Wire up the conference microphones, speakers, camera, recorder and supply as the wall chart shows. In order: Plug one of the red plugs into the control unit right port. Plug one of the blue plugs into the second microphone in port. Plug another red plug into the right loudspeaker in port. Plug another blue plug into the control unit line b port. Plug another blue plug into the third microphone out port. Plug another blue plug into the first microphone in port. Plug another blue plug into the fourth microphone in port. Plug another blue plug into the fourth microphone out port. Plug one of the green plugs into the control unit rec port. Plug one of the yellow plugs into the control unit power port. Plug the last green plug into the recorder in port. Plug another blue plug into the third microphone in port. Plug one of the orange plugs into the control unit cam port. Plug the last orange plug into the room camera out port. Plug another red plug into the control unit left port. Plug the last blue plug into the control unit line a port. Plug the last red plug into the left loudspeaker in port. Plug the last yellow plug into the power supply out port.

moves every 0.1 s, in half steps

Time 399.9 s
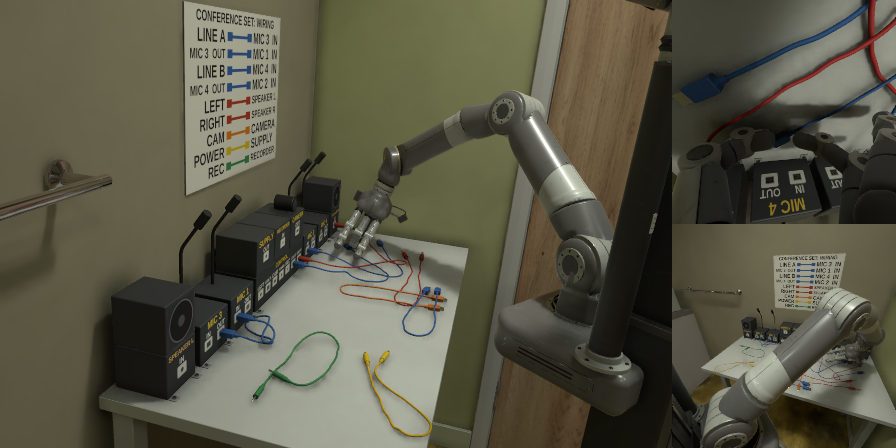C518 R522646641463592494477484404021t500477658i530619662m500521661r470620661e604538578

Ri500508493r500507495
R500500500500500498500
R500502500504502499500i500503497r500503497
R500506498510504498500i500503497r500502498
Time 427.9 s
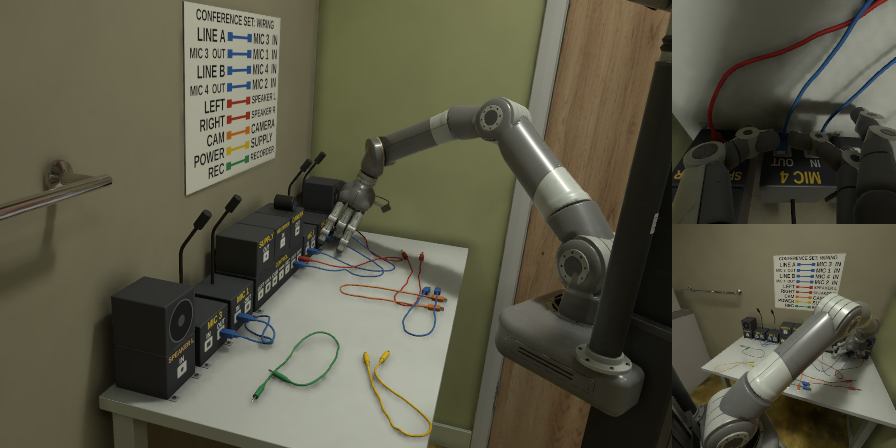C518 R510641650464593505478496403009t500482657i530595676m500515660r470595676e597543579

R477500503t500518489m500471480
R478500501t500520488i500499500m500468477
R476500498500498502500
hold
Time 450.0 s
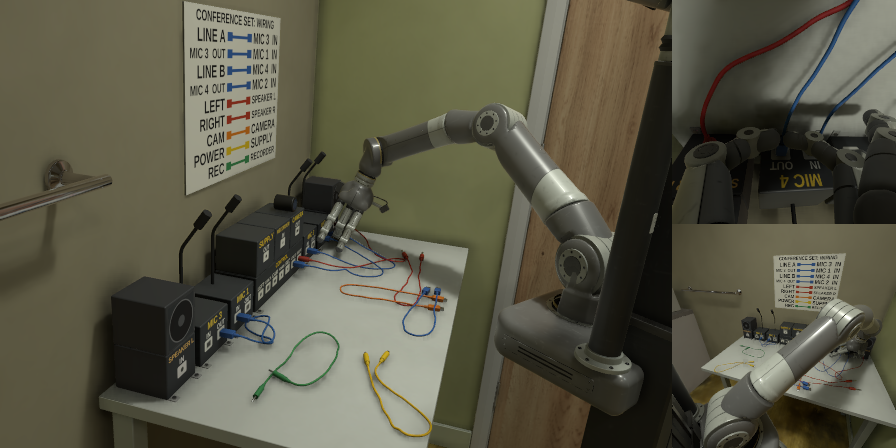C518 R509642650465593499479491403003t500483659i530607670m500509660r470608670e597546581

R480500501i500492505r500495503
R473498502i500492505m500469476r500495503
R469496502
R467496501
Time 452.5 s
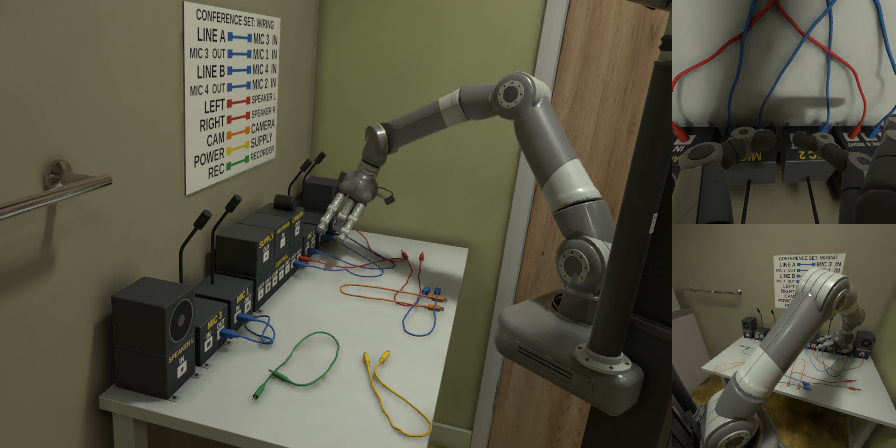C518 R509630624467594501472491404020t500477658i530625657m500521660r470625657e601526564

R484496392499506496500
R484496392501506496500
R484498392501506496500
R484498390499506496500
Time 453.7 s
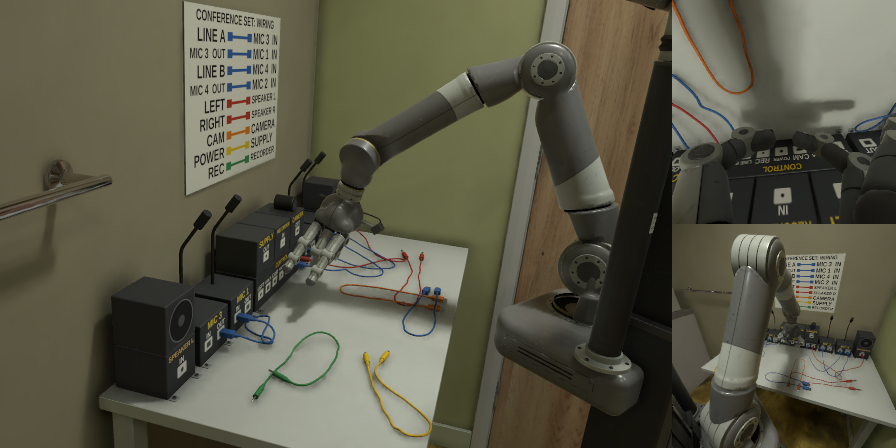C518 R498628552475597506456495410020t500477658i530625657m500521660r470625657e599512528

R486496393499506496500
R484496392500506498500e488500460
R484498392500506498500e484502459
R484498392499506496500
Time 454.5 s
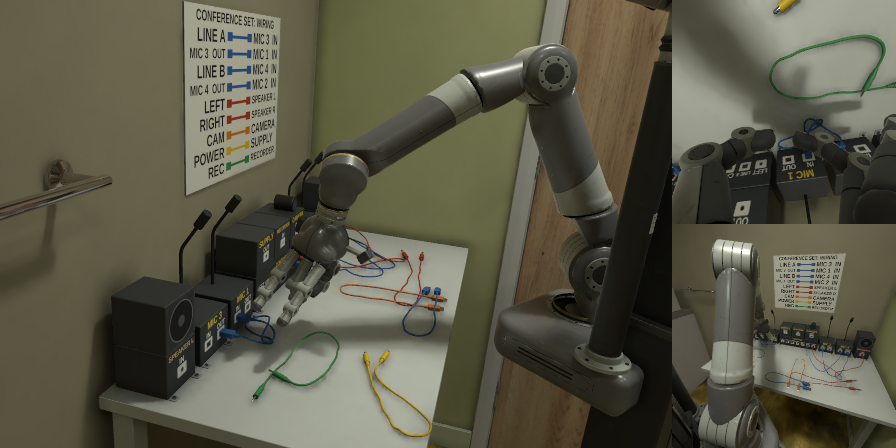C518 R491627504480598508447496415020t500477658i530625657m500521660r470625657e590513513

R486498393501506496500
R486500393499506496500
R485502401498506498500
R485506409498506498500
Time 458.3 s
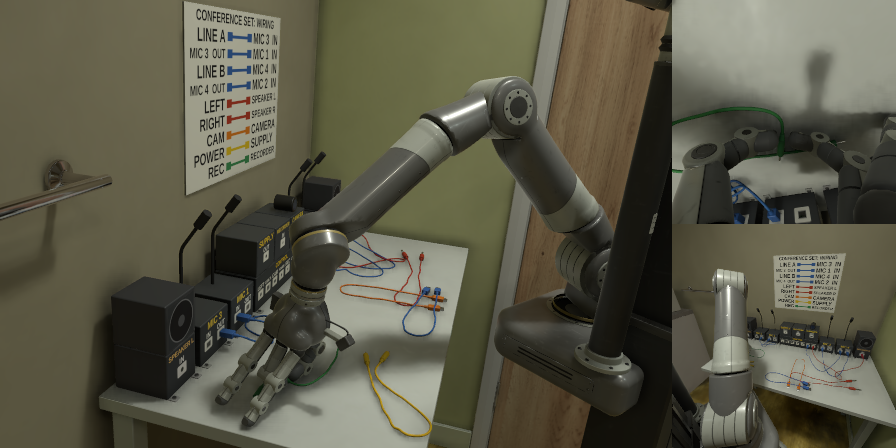C518 R485649466485598509441498420010t500481657i530625657m500515660r470625657e569528498

Rm500496501
Rt500503501m500496501
Rt500503500m500495500
Rt500504500m500495500
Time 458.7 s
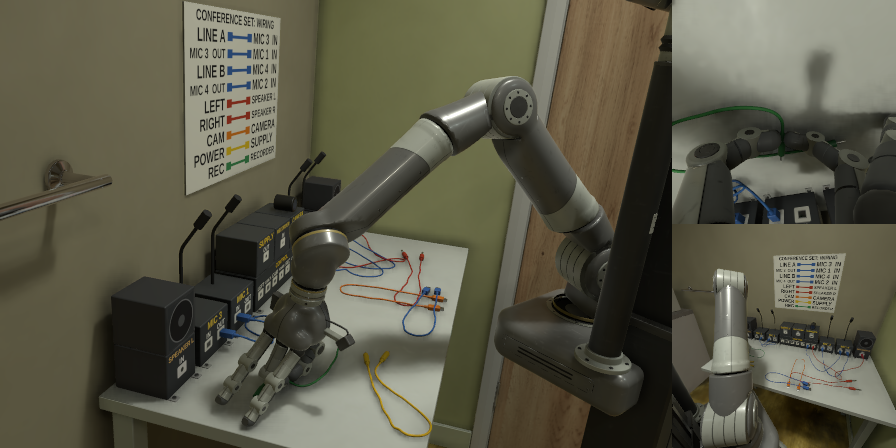C518 R485649466485598509441498420002t500484657i530625657m500510660r470625657e569528498

Rt500501499i500499501m500497498r500499501
Rt500505497i500495504m500490494r500496504
Rt500510494i500493506m500483489r500493506
Rt500511494i500493506m500481488r500491507
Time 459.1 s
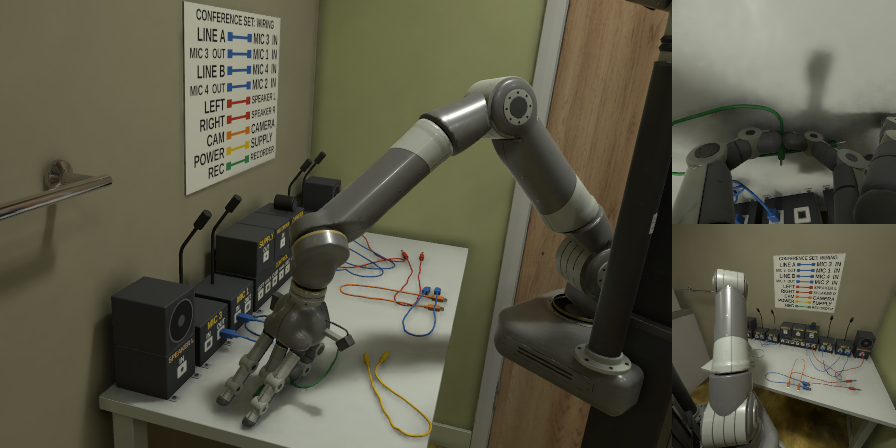C518 R485649465485598508441498420000t500485657i530623658m500508659r470619662e569528498

Rt500512494i500492506r500490508
Rm500481488r500493505
Ri500492506r500496503
Ri500492506
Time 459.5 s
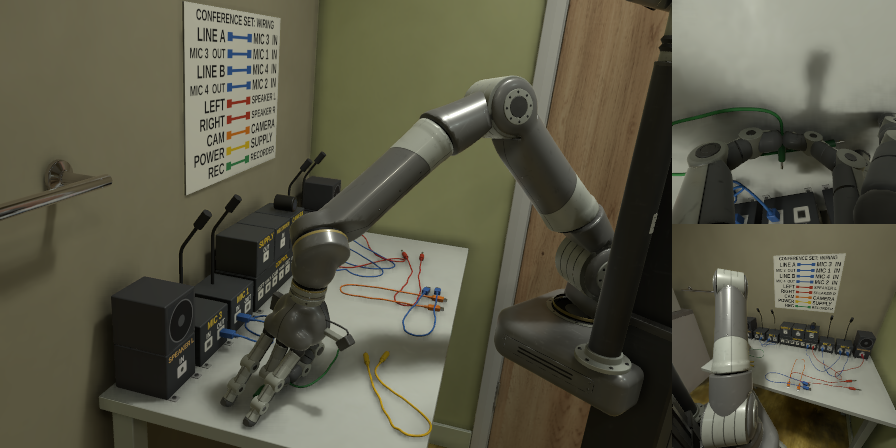C518 R485649465485598508441497420000t500486657i530620660m500508659r470610669e570528498

Rt500512493r500497502
hold
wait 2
R501502504i500492506m500481488
R501500504
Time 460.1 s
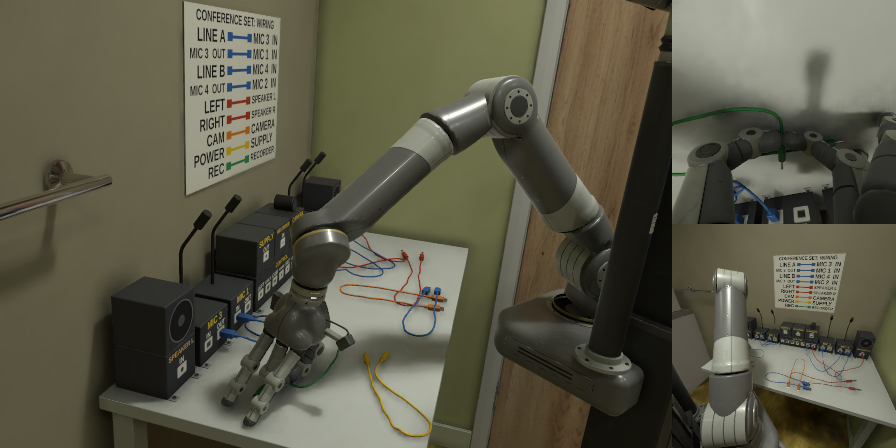C518 R485649465484598508441497420000t500486657i530619661m500508659r470608670e570527498

R501494504
R502488502
R500480502498496502500t500513493i500492506m500480487r500499501
R500472500491494507500t500510495i500492505m500485491r500498501
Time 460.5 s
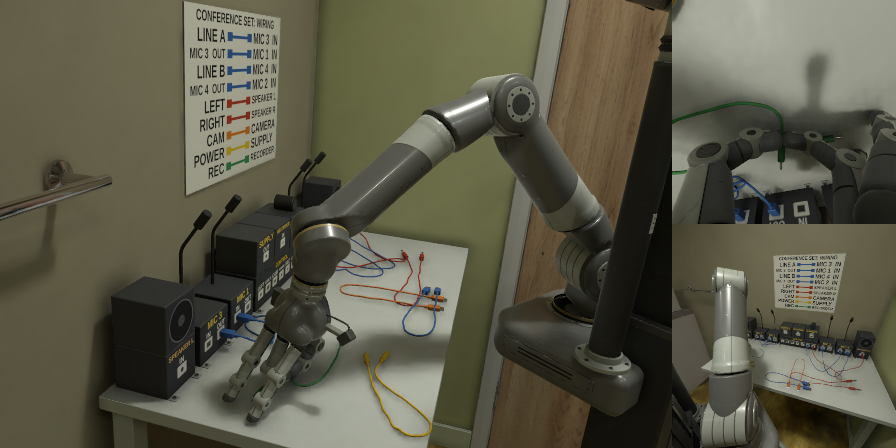C518 R485647466484598507442496419000t500486657i530613666m500507660r470608671e571526499

R500466502486492510500t500508496i500492505m500488493r500499501
R502464500486490510500t500506497i500492505m500490495
R500474500489492506500i500492505m500489494r500503498
R500486500493496505500t500508495i500492504m500487492r500504497
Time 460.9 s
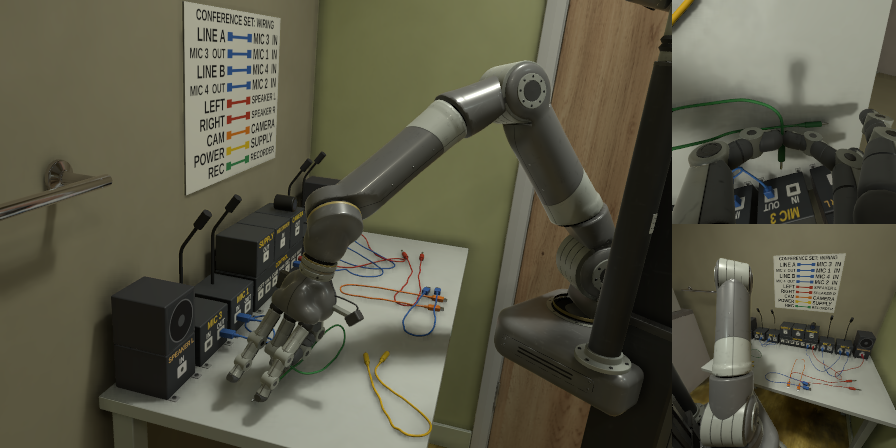C518 R485640465477597496447484416000t500486658i530603672m500508660r470604673e577521505

Rt500507496i500493504m500488493r500503498
R500498500498500500500t500506496i500495502m500490494
Rt500506497i500495502
Ri500497501r500504497
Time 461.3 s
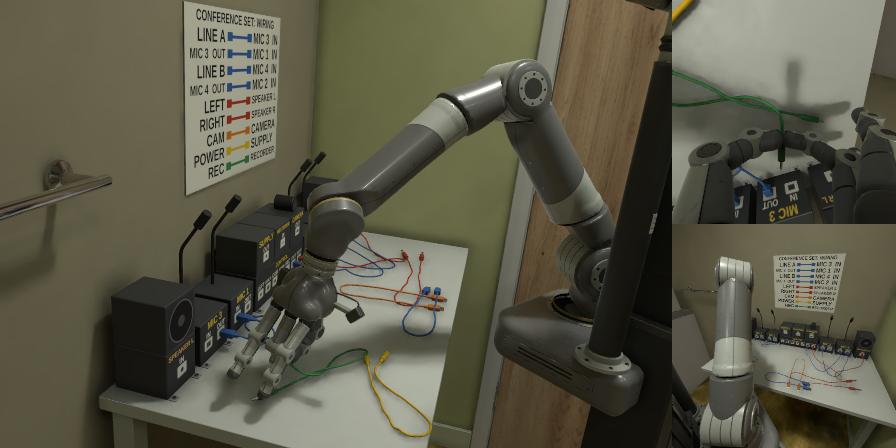C518 R485639466476597494448482416000t500486658i530596676m500507660r470604673e578521506

hold
hold
R501500504
R503500509t500508495m500487492
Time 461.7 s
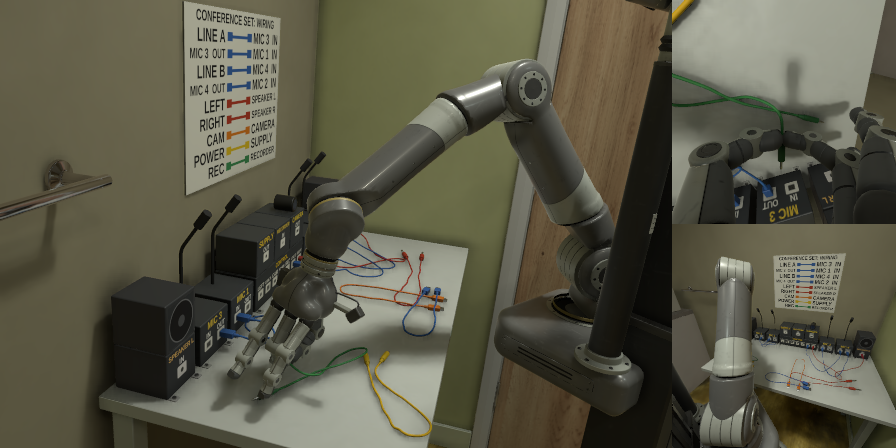C518 R485639466476597494448483416000t500486658i530594676m500507660r470602674e578521506

R503500519500498500500t500509495m500486491
R503498533
R504498551498496498500
R506498568499494496500
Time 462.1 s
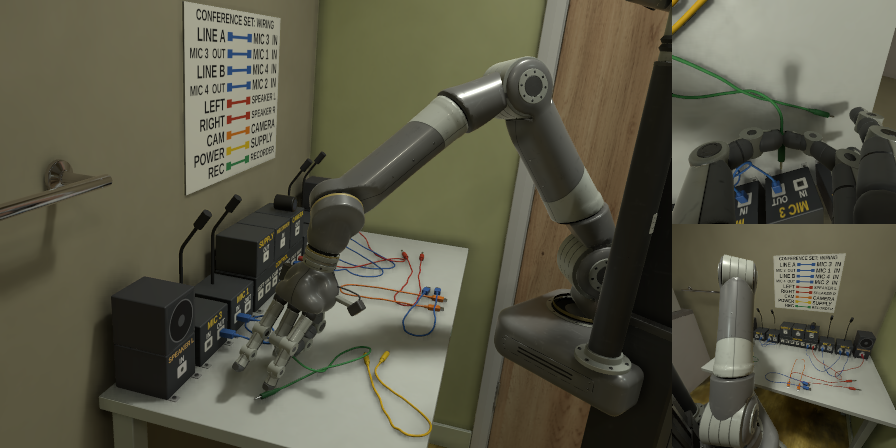C518 R486639473477597494450482415000t500486658i530594676m500508660r470602674e579520510

R508500582499494496500t500510494m500484490
R509500588499494496500t500511493m500482488
R510498593499494496500t500513492m500479486
R508496594499494496500t500515490m500477483
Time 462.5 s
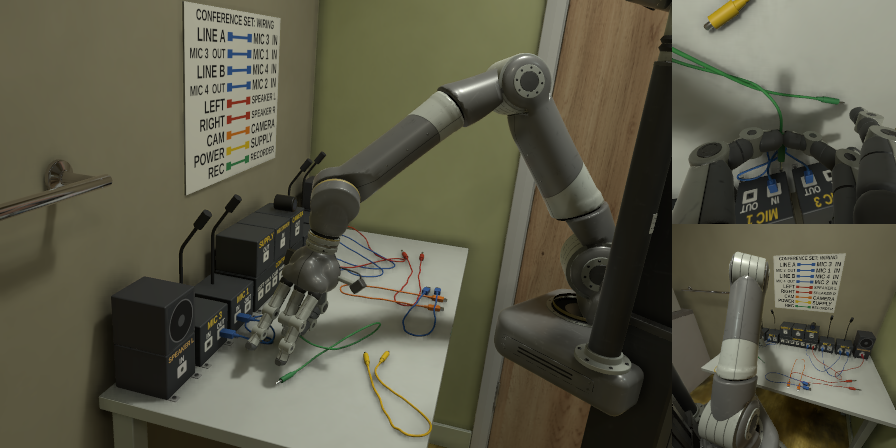C518 R488639492480598491453483413000t500487658i530594676m500507660r470602674e582518520

R510498595499494496500t500516489m500474481
R510498595499494496500t500518487m500472478
R508498594499494496500t500518488
R508498594499494496500
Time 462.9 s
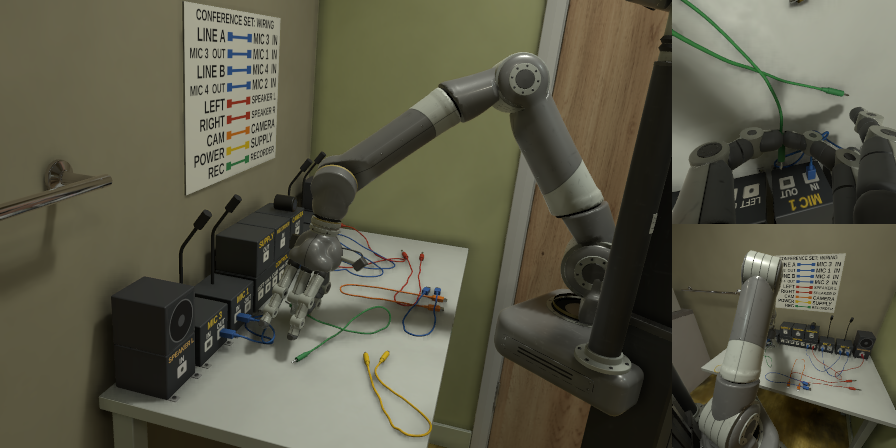C518 R490638513483598489457483411000t500487658i530594676m500508660r470602674e585518529

R508500594499492496500
R510498593499492496500
R510498595499494496500
R508498594501494496500
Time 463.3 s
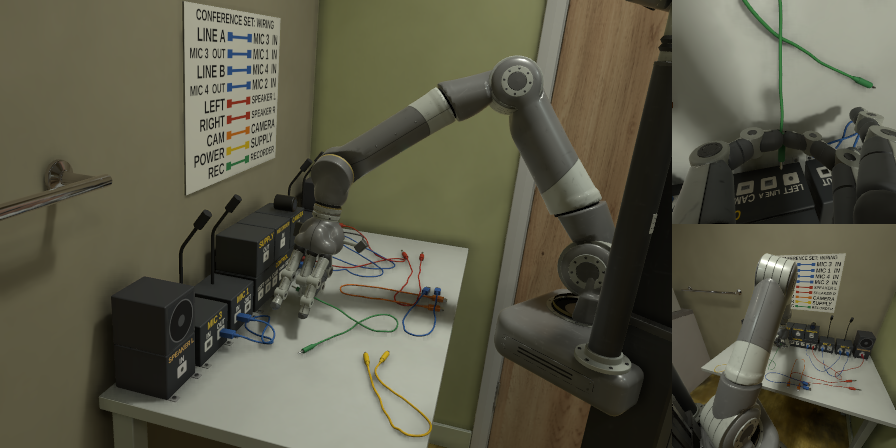C518 R493638534487598487462483409000t500487658i530594676m500508660r470602674e587520539

R508498594501494494500
R508500592499494494500e495516532
R507500590501494496500
R503502585505494497500
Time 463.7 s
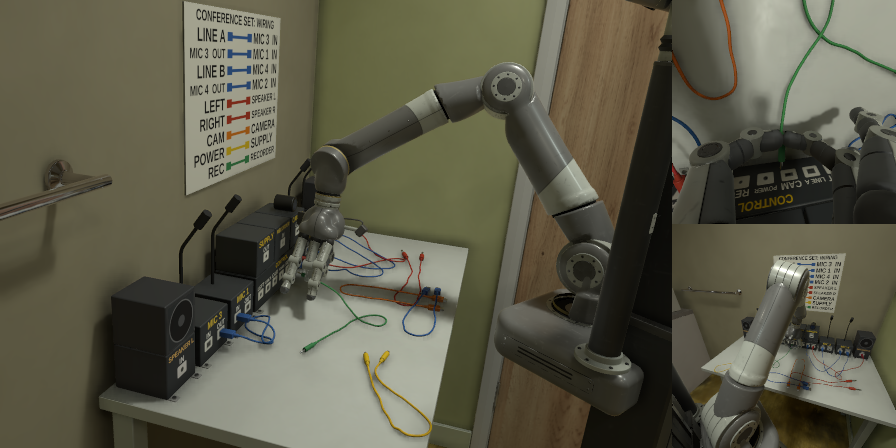C518 R494638555491599486466484407000t500487658i530594676m500508661r470602674e586524546

R497508574507496495500
R493514562511498494500
R486518542513498494500t500517489m500473481
R482518528515498494500t500515490i500499500m500476483
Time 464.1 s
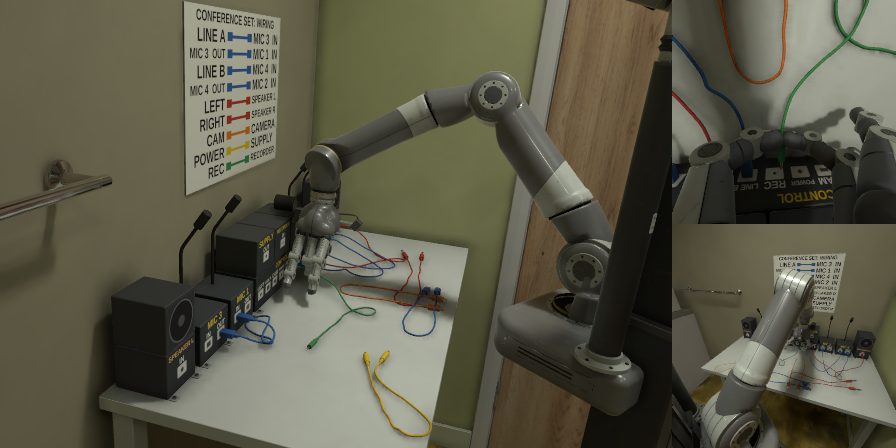C518 R493640569496600492468491406000t500487658i530594676m500508661r470602674e582529550

R483518516513500496500t500512493i500497501m500480487r500505497
R487514508510500498500i500498501
R491506503506500499500t500509495m500485491
R496504501t500511493i500501500m500482488
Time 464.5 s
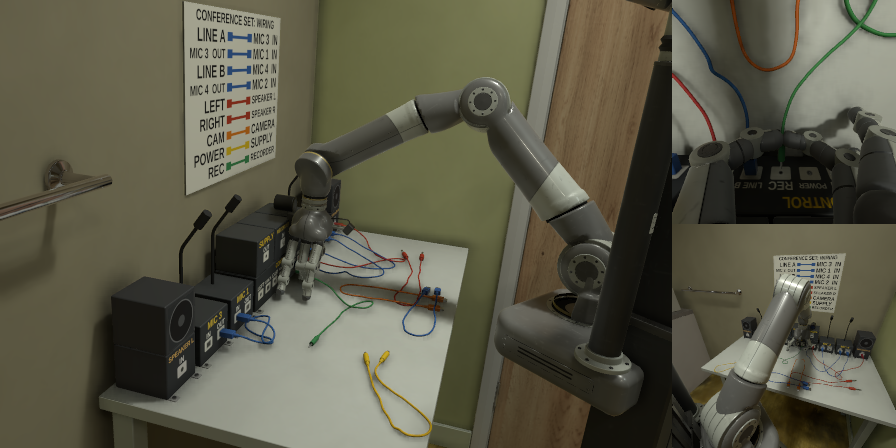C518 R490643572499600500468499405000t500487658i530592677m500507661r470604673e577531549

R500502500502500500500t500513492m500479486r500503498
R500500500t500515490m500477483
Rt500514491m500477484
Rt500511493i500498501m500482488r500501499
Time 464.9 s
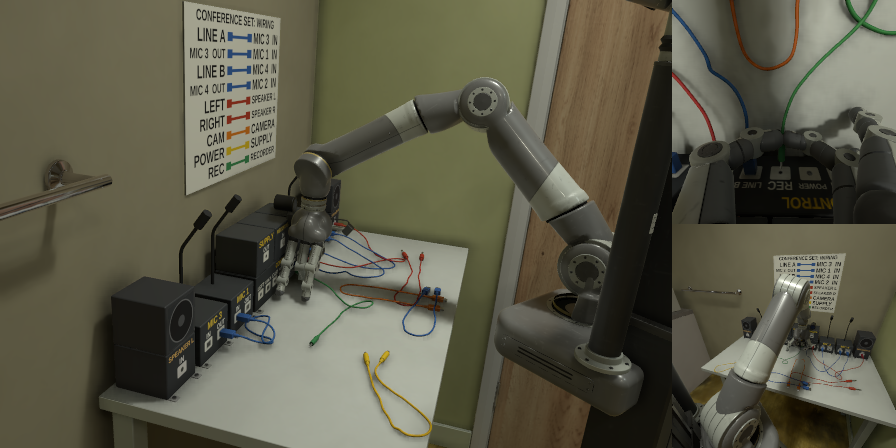C518 R490644572498600501468500405000t500487658i530593677m500508661r470605672e577531548

Rt500509494i500499500m500485490r500502499
Rt500511493m500482488r500503498
Rt500509494i500501499m500485490
hold
Rt500509495m500486491
R498502502t500507496i500501500m500488493
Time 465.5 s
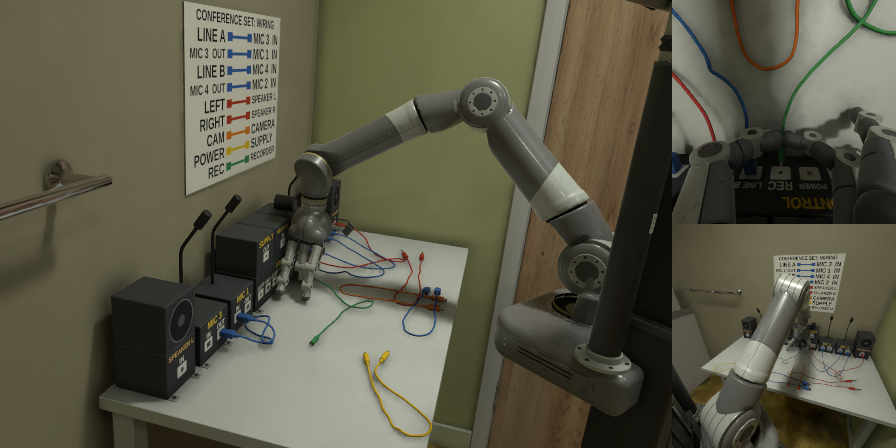C518 R490644572498600501468500405000t500487658i530593676m500508661r470604673e577531548

R496502501m500489493
R493502503m500489494
R491500503m500489493
R491500503m500488493
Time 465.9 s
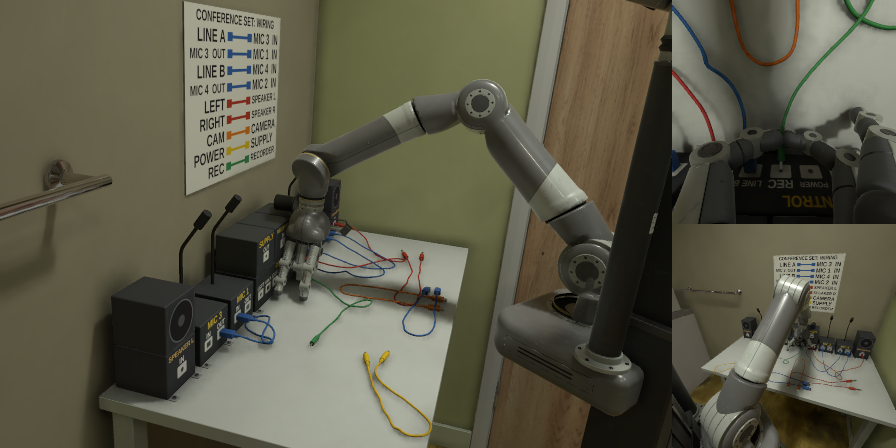C518 R489644572498600501468500405000t500487659i530594677m500508661r470604673e576532549

R491500503t500508495m500487492
R491500505502498500500m500486492
R491500505503498505500t500509495m500486491
R493498503504498515500
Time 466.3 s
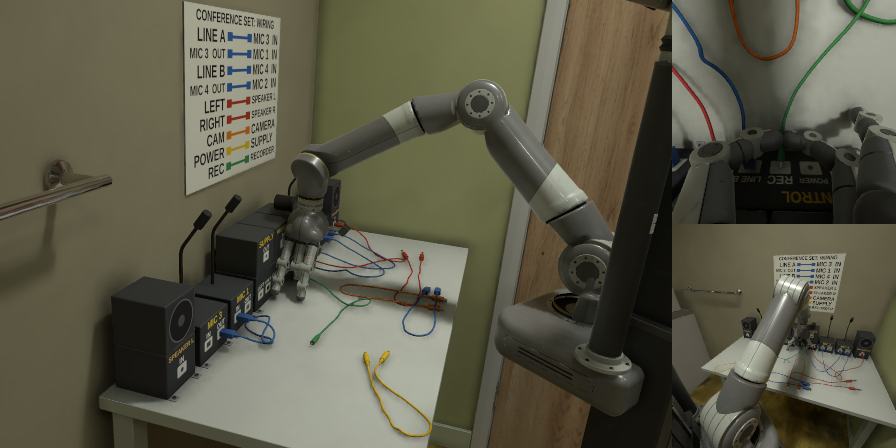C518 R487644572496600502468501405000t500487659i530594677m500508661r470604673e576532548

R495494503507496521500
R495490503508496527500
R495488503510496530500
R495484503508496527500
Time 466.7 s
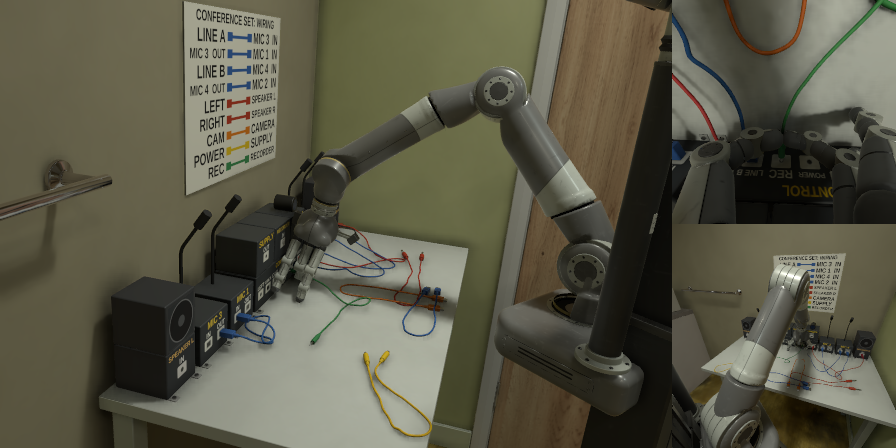C518 R487643573477597508469501405000t500487659i530594677m500508662r470604673e584525546

R494484501507496523500
R496490501504498515500
hold
R496496499501498504500
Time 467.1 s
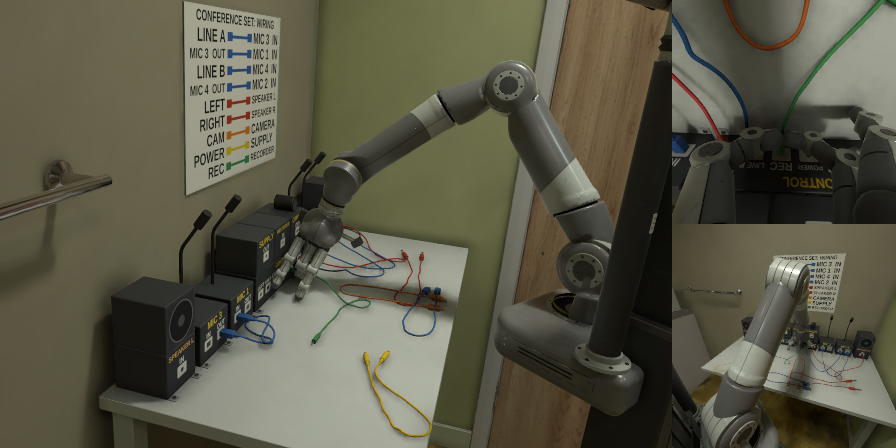C518 R487642573469594510470500405000t500487659i530594677m500508662r470604673e588522545

hold
R496494501
hold
hold
hold
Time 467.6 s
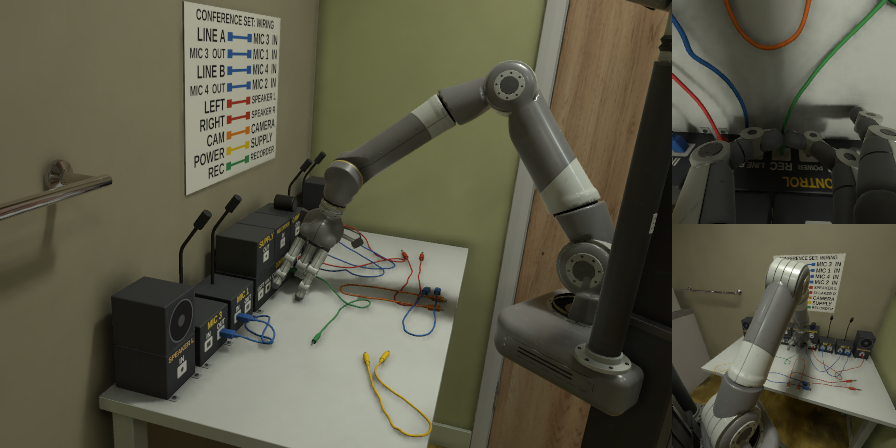C518 R487642573468594510471500404000t500486659i530594677m500508662r470604673e588522545

hold
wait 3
R496496499500496502500t500511493i500502499m500482489r500504497
R494496501500492502500t500517488i500505498m500474480r500506496
R488496502500488502500t500521484i500503498m500468473r500505497
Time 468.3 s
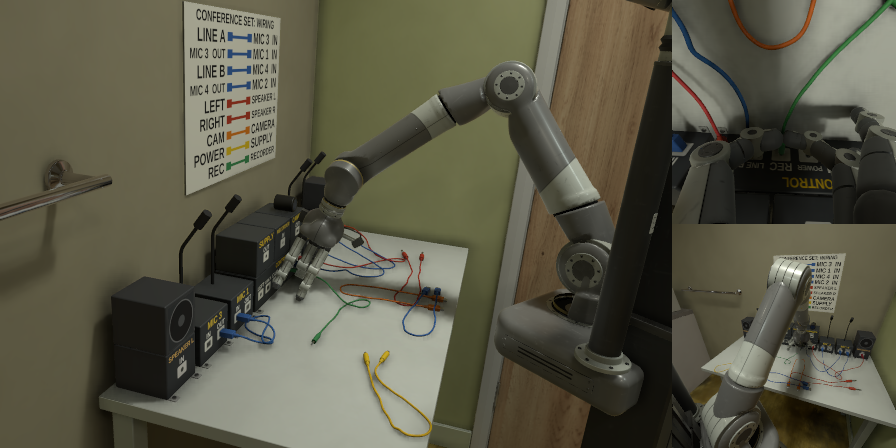C518 R487642573468594509474500403000t500487659i530597675m500508662r470605672e589522546

R481494503500486502500i500501500m500467473r500504497
R473492506500488502500i500498501
R465492507t500521484
R465494507r500496502
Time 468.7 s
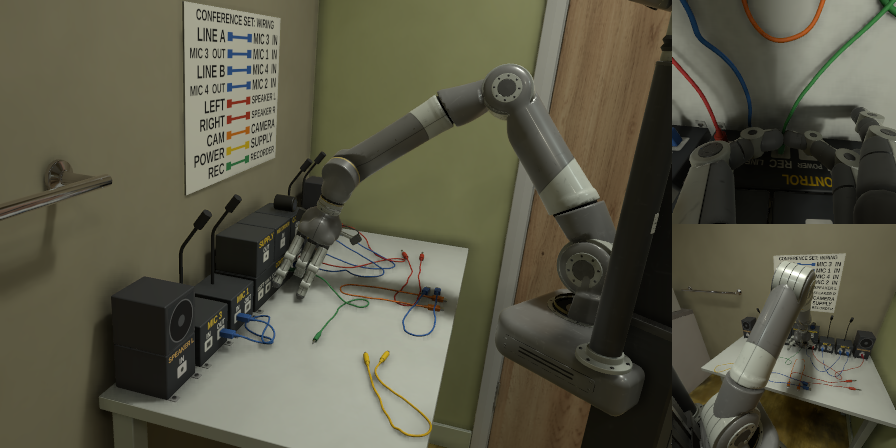C518 R486642574469595506478499402000t500487659i530596676m500508662r470608670e588524549

R465496507r500494503
R463494507
Ri500499500r500494503
Rr500494503
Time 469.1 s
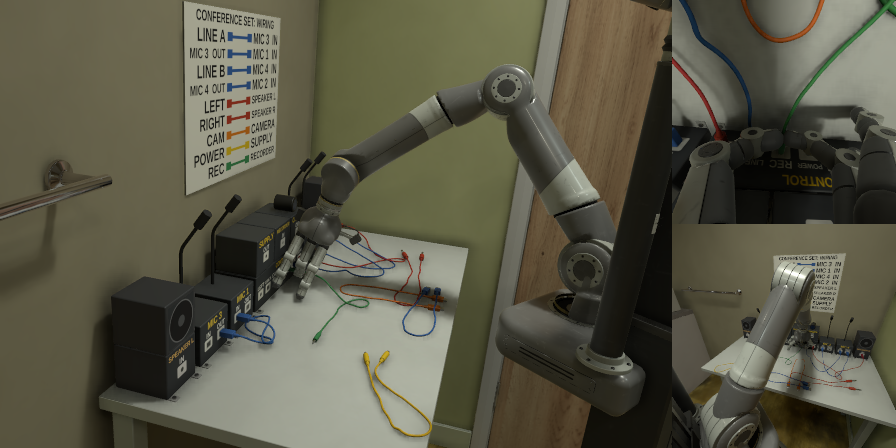C518 R486642574469595507478500402000t500487659i530595676m500509662r470601673e588524549

hold
Rr500495502
hold
Rt500521485m500467474
R465494507t500514489i500508496m500476481r500507497
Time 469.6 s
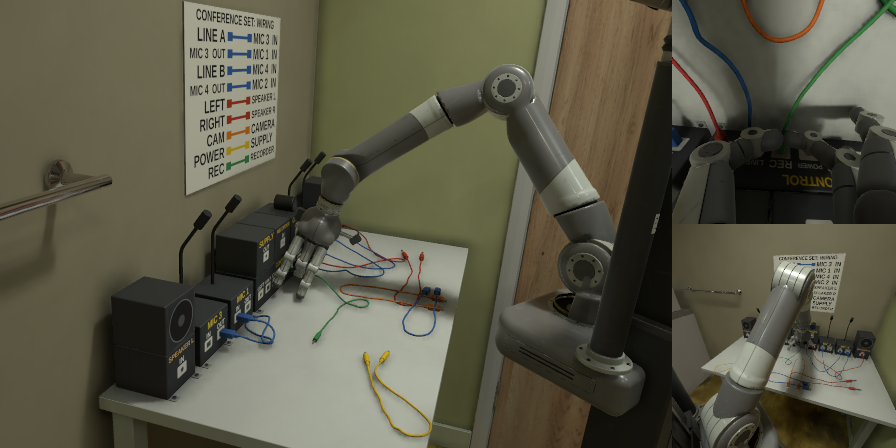C518 R486642574469595507478500402000t500487659i530595676m500509662r470595676e588524549

R467496505t500501497i500517491m500496493r500517491
R471496504501496504500t500491499i500525484m500510498r500526484
R477496505500496502500t500490500i500517489m500513499r500521485
R485496504t500489500i500514490m500514500
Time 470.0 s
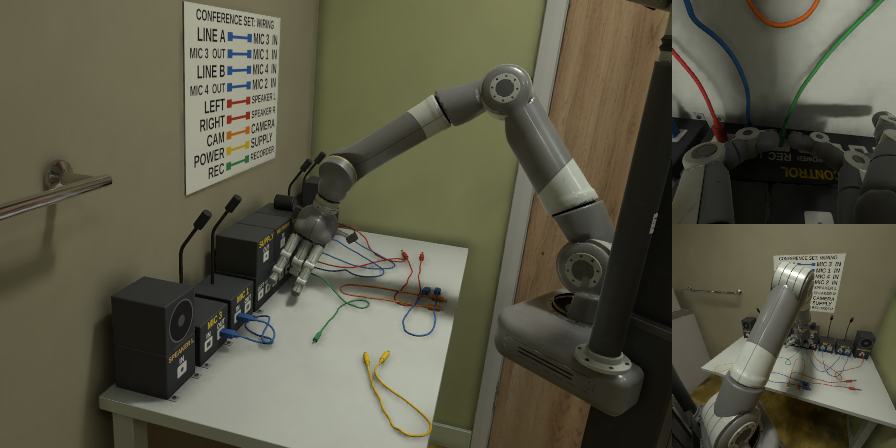C518 R483641574468594507479500402013t500481657i530617663m500517659r470620662e587524549

R510508499498500498500t500493501i500508494m500507501r500508493
R516502498498502498500t500495501i500506495m500502501r500506494
R514498498m500499500r500504497
R514488500r500502498
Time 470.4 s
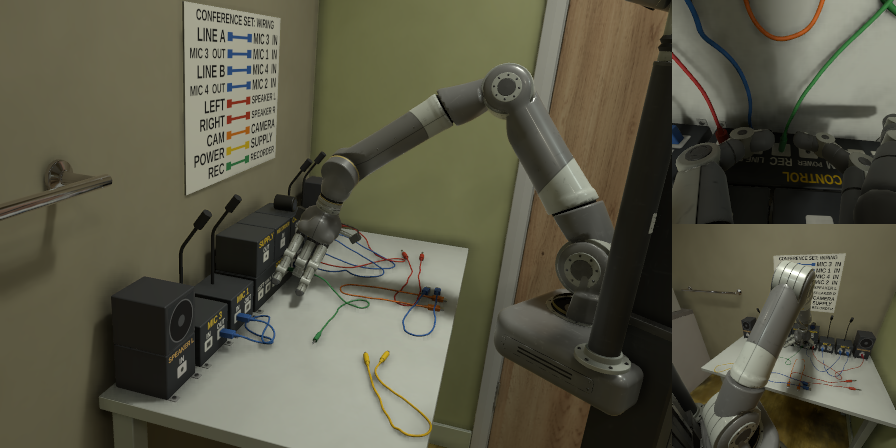C518 R486641574469595506478499402023t500476658i530624657m500522660r470624658e589523549

R511478494t500499501m500499500
R514470488500502498500t500501500
R519466483498506498500t500502500
R523464467498512498500
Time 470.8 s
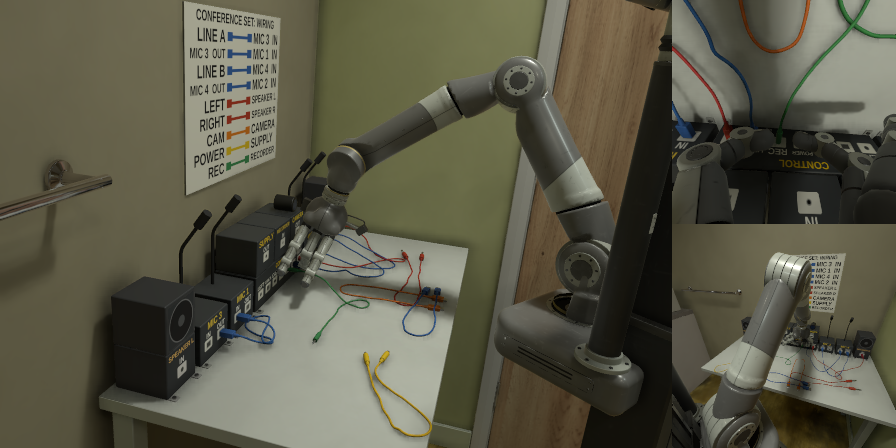C518 R489634571470595507475499403021t500476658i530625657m500521660r470624657e593520545

R527468452500520498500
R530476432499528496500
R534484420499534496500
R536490410499538496500
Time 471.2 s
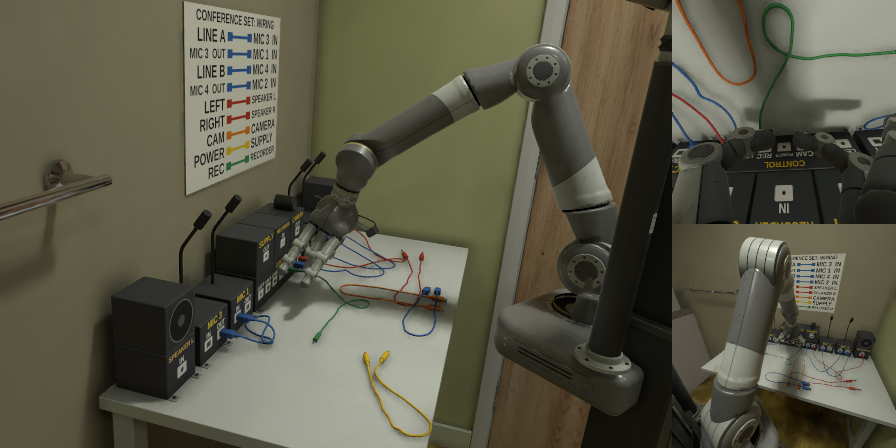C518 R497629555474596513453499412021t500477658i530625657m500521660r470624657e598513533

R535494402497540495500
R533496400497542495500
R533498400497544495500
R535496400495544495500
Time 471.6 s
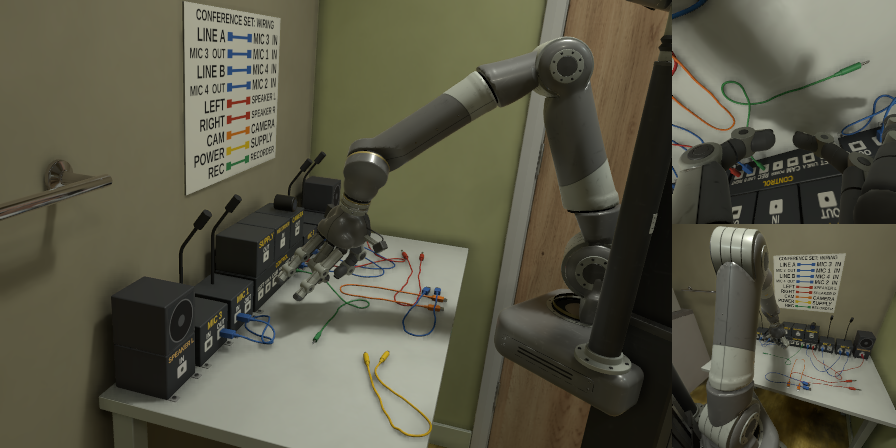C518 R504628533481597518427499432021t500477658i530625657m500521660r470624657e601509520

R535498400495542495500
R535498400494542497500
R535498398494542497500
R535496400494542497500
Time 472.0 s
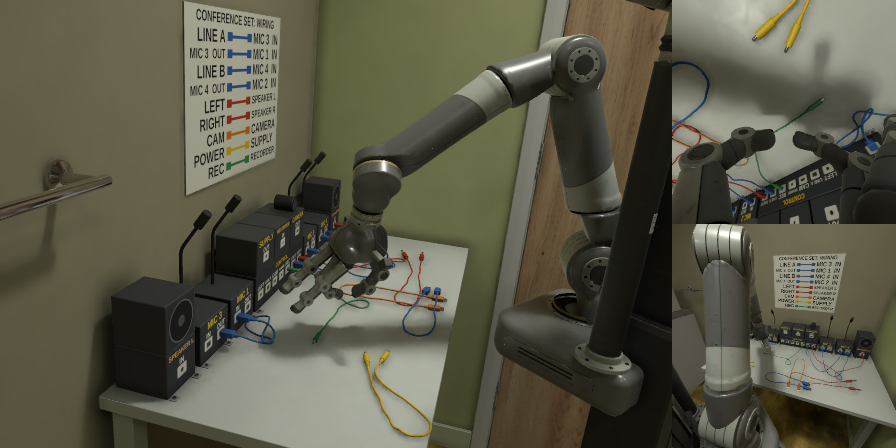C518 R512628510489598519409498459020t500477658i530625657m500521660r470625657e602508513

R533498402494542497500
R532502406494540497500
R531506416496536497500
R524510431496530499500
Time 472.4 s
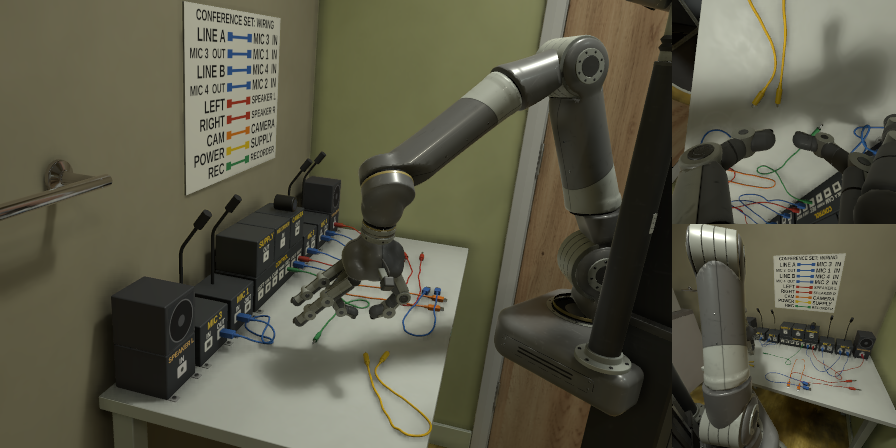C518 R519628490496598519401498488020t500477658i530625657m500521660r470625657e601509508

R518512446496524499500
R511514465496516499500
R507514481498508500500
R503510492
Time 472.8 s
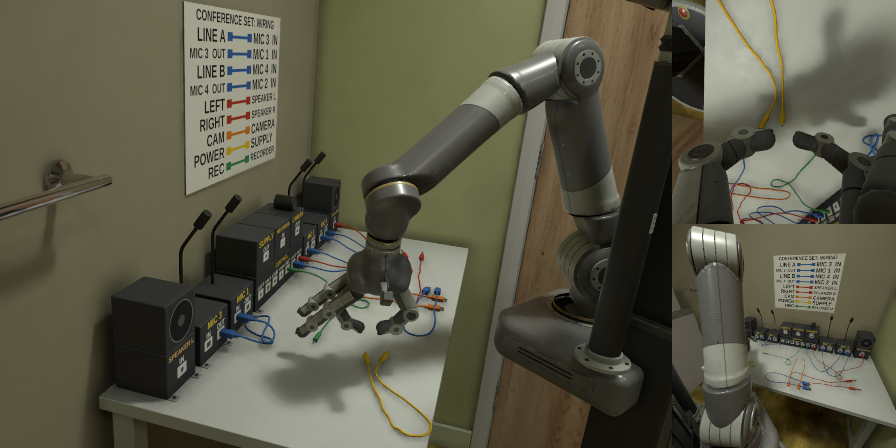C518 R522631483498598517400498498020t500477658i530625657m500521660r470625657e599510506

R500506498
hold
hold
hold
R500502500
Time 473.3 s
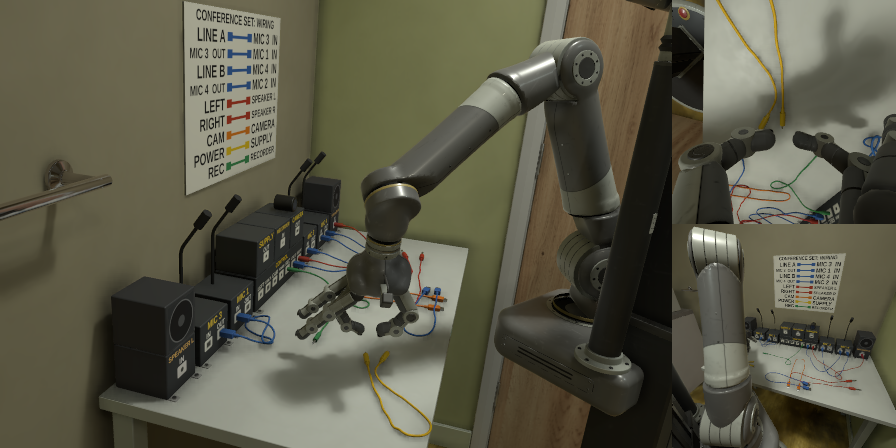C518 R522632483498598517400498498020t500477658i530625657m500521660r470625657e598510506

R500508500
R500518500
R500528500500502500500
R500536498
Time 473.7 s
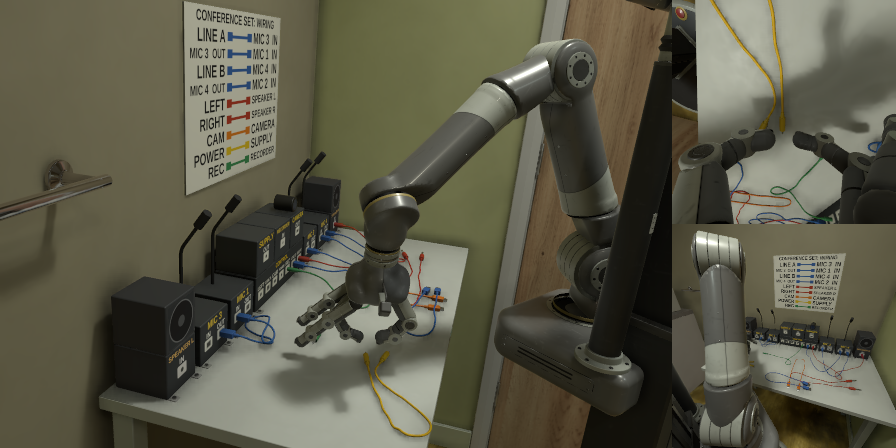C518 R522637483498598517400498499020t500477658i530625657m500521660r470625657e596511506

R500542498
R500542500
R500538500
R500530500
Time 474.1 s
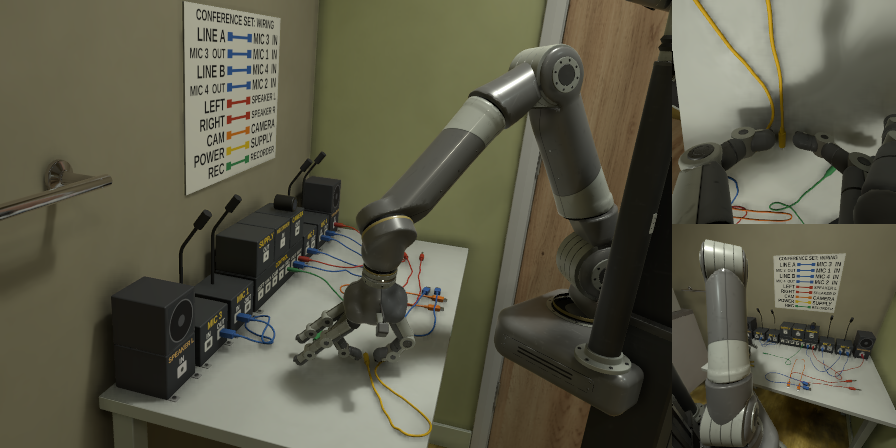C518 R521646483498598517400498499020t500477658i530625657m500521660r470625657e590513505

R500524500
R500518500
R500512500
hold
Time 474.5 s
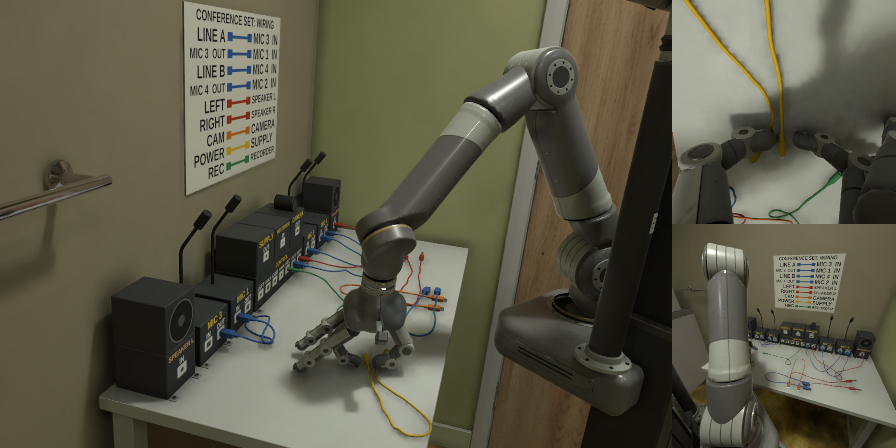C518 R522649483498598517400498499020t500478657i530625657m500521660r470625657e588515505

R500506500
R500506500
R500506500500502502500
Rt500499502
R498506500500500500500
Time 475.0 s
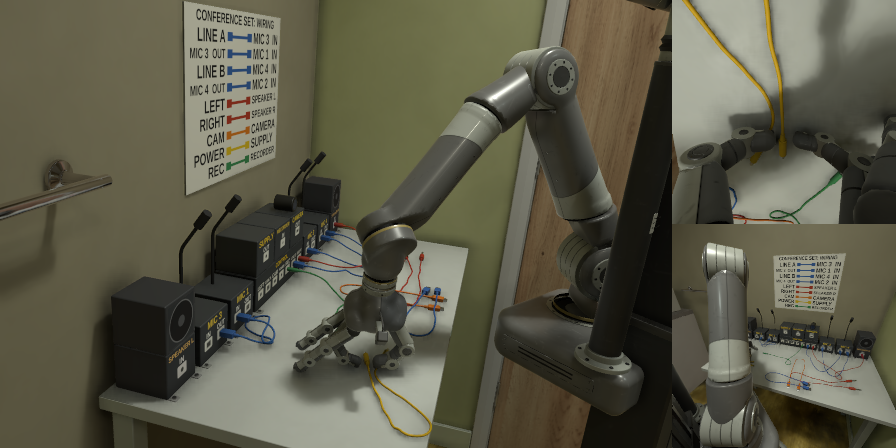C518 R522649483498599517400498500020t500478657i530625657m500521660r470625657e588514505

hold
Rt500499503
R500506500t500498502m500496500
Rt500498501m500495500
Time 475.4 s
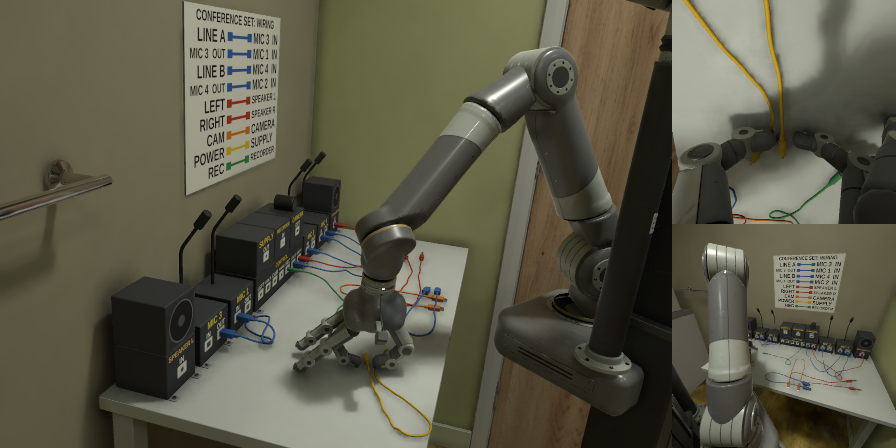C518 R522649483498599517400498500019t500478657i530625657m500519660r470625657e587515505

Rm500495500
Rm500495500
Rm500495500
Rm500495500
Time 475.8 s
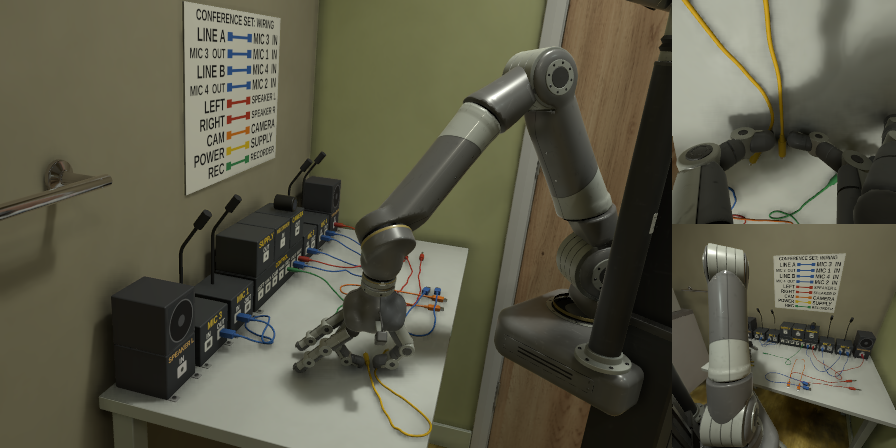C518 R521649483498599517400498500013t500477656i530625657m500513660r470625657e587515505

Rm500495500
Rm500495500
Rm500495500
Rm500495500
